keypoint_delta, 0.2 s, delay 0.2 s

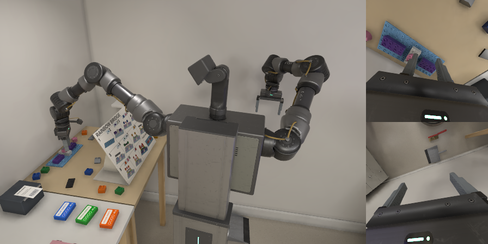R 488 585 1316, 0 100 0, -95 0 30, 110. L -618 750 1183, 0 100 1, 24 1 -97, 45. Base. Camera 833, 1 45 89, 100 -1 0

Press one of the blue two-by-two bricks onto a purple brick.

R500500500 L559503449525501514472501487 B500500500
